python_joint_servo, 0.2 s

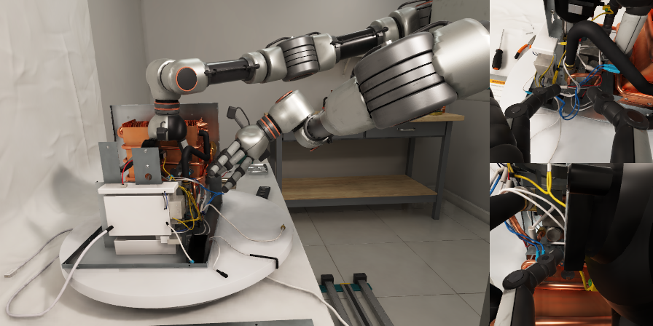R joints 76 5 -79 37 70 -83 30, 778 -185 248, 6 -5 -100, 100 4 6, 19, tips 0 -19 145, 23 108 124, 0 18 147, -23 103 129. L joints 70 -5 -108 79 16 -81 -163, 667 -124 264, 82 2 -57, 3 -100 0, 33, tips 0 30 145, 23 -102 130, 0 -21 147, -23 -102 129. Torso joints 841. Base. Camera 662 613 475, -9 -96 -26, -99 10 -3
right.servo_j([1.330, 0.090, -1.385, 0.644, 1.225, -1.448, 0.517])
right.gripper.move(0.019)
right.move_thumb(0.000, -0.019, 0.145)
right.move_index(0.023, 0.108, 0.124)
right.move_middle(0.000, 0.018, 0.147)
right.move_ring(-0.023, 0.103, 0.129)
left.servo_j([1.214, -0.089, -1.883, 1.378, 0.277, -1.412, -2.852])
left.gripper.move(0.033)
left.move_thumb(0.000, 0.030, 0.145)
left.move_index(0.023, -0.102, 0.130)
left.move_middle(0.000, -0.021, 0.147)
left.move_ring(-0.023, -0.102, 0.129)
torso.move(0.841)
base.move(0.000, 0.000, 0.000)

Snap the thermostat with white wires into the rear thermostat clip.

right.servo_j([1.330, 0.083, -1.387, 0.630, 1.226, -1.445, 0.510])
right.gripper.move(0.023)
right.move_index(0.023, 0.111, 0.118)
right.move_middle(0.000, 0.023, 0.148)
left.servo_j([1.234, -0.101, -1.919, 1.344, 0.304, -1.372, -2.828])
left.gripper.move(0.025)
left.move_thumb(0.000, 0.026, 0.143)
left.move_index(0.023, -0.101, 0.130)
left.move_middle(0.000, -0.013, 0.144)
left.move_ring(-0.023, -0.100, 0.131)
